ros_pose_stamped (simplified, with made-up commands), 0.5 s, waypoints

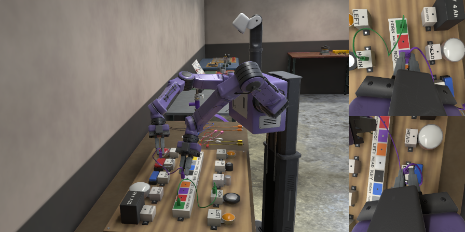R 568 148 156, 6 54 -84, 100 -9 1, 12. L 497 318 129, 35 48 -81, 80 -59 -1, 12. Base. Camera 746 1534 749, -17 -94 -29, -98 19 -4
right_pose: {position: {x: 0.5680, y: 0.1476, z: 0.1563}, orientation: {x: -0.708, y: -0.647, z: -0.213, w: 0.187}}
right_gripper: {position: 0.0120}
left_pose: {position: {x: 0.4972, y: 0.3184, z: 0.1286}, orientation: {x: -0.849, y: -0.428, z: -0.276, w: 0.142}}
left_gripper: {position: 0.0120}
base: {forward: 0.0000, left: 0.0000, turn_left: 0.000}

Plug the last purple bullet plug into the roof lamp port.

right_pose: {position: {x: 0.5685, y: 0.1448, z: 0.1215}, orientation: {x: -0.717, y: -0.640, z: -0.205, w: 0.185}}
right_gripper: {position: 0.0000}
left_pose: {position: {x: 0.4965, y: 0.3185, z: 0.1237}, orientation: {x: -0.849, y: -0.428, z: -0.276, w: 0.141}}
left_gripper: {position: 0.0000}
